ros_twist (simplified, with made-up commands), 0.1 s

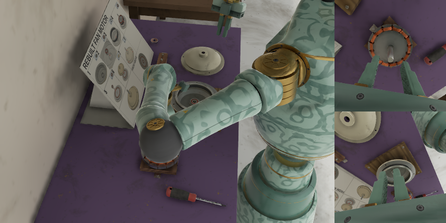R 407 -137 223, -4 34 -94, -99 -15 -1, 13. L 334 317 155, -1 -1 -100, -86 50 0, 40. Base. Camera -168 938 1090, 42 -54 -73, -79 -61 0

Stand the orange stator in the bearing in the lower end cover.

right_twist: {linear: {x: 0.000, y: 0.000, z: 0.000}, angular: {x: 0.00, y: 0.00, z: 0.00}}
right_gripper: {position: 0.013}
left_twist: {linear: {x: 0.000, y: 0.000, z: 0.000}, angular: {x: 0.00, y: 0.00, z: 0.00}}
left_gripper: {position: 0.040}
cmd_vel: {linear: {x: 0.000, y: 0.000}, angular: {z: 0.00}}
